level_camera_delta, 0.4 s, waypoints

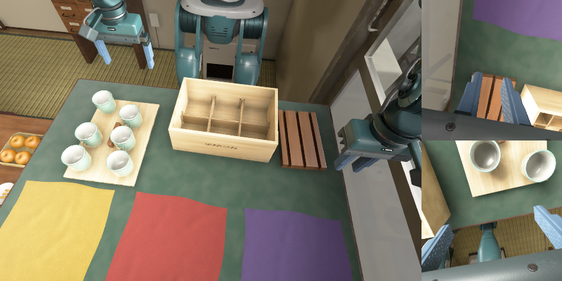R -213 413 501, 0 100 0, -99 0 12, 110. L 294 419 201, 0 100 0, -99 0 13, 26. Base. Camera 1342, 2 85 52, 100 -2 0

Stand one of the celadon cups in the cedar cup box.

R498505492500508500495 B500500500
